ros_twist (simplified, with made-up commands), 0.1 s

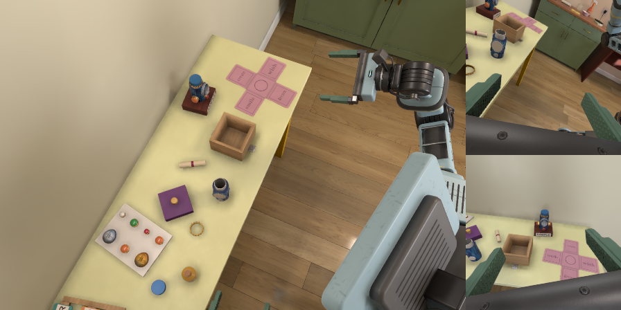R 428 -487 364, 93 -3 -36, 7 -96 28, 110. L 481 111 231, 0 -93 -36, -98 -7 19, 110. Camera 466 135 1179, 15 -37 -92, -95 -31 -3

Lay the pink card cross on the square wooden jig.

right_twist: {linear: {x: 0.017, y: -0.011, z: -0.030}, angular: {x: 0.00, y: 0.00, z: 0.00}}
right_gripper: {position: 0.110}
left_twist: {linear: {x: 0.000, y: 0.000, z: 0.000}, angular: {x: 0.00, y: 0.00, z: 0.00}}
left_gripper: {position: 0.110}
